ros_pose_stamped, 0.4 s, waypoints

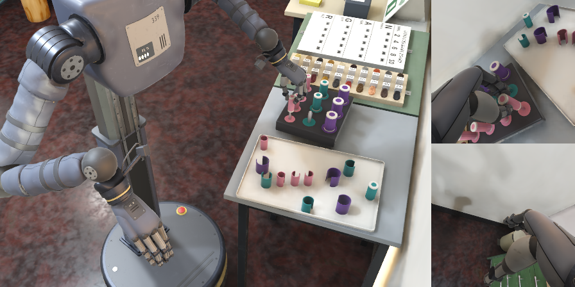R 405 -305 283, 0 0 -100, 100 0 0, 96, tips 15 -12 123, 21 106 124, 4 106 125, -13 107 122, -28 104 102. L 274 444 144, 3 -2 -100, -96 -27 -3, 14, tips 16 -32 125, 24 -62 125, 6 -60 125, -10 -43 56, -22 -42 51. Base. Camera 946 -647 1234, -48 50 -72, 74 67 -3
right_pose: {position: {x: 0.4045, y: -0.3046, z: 0.2835}, orientation: {x: 0.707, y: 0.707, z: 0.000, w: 0.000}}
right_gripper: {position: 0.0960}
right_thumb: {thumb_x: 0.0149, thumb_y: -0.0120, thumb_z: 0.1231}
right_index: {index_x: 0.0211, index_y: 0.1056, index_z: 0.1242}
right_middle: {middle_x: 0.0039, middle_y: 0.1063, middle_z: 0.1253}
right_ring: {ring_x: -0.0125, ring_y: 0.1067, ring_z: 0.1216}
right_little: {little_x: -0.0282, little_y: 0.1043, little_z: 0.1022}
left_pose: {position: {x: 0.2738, y: 0.4442, z: 0.1439}, orientation: {x: -0.795, y: 0.606, z: -0.018, w: 0.004}}
left_gripper: {position: 0.0136}
left_thumb: {thumb_x: 0.0156, thumb_y: -0.0325, thumb_z: 0.1249}
left_index: {index_x: 0.0236, index_y: -0.0619, index_z: 0.1254}
left_middle: {middle_x: 0.0061, middle_y: -0.0602, middle_z: 0.1255}
left_ring: {ring_x: -0.0101, ring_y: -0.0427, ring_z: 0.0556}
left_little: {little_x: -0.0225, little_y: -0.0423, little_z: 0.0509}
base: {forward: 0.0000, left: 0.0000, turn_left: 0.000}

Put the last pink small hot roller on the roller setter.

right_pose: {position: {x: 0.4048, y: -0.3045, z: 0.2827}, orientation: {x: 0.707, y: 0.707, z: 0.000, w: 0.000}}
left_pose: {position: {x: 0.2740, y: 0.4444, z: 0.1096}, orientation: {x: -0.795, y: 0.606, z: -0.017, w: 0.004}}
left_gripper: {position: 0.0003}
left_thumb: {thumb_x: 0.0152, thumb_y: -0.0447, thumb_z: 0.1215}
left_index: {index_x: 0.0227, index_y: -0.0569, index_z: 0.1240}
left_middle: {middle_x: 0.0065, middle_y: -0.0536, middle_z: 0.1228}
left_ring: {ring_x: -0.0105, ring_y: -0.0427, ring_z: 0.0556}
left_little: {little_x: -0.0215, little_y: -0.0418, little_z: 0.0512}
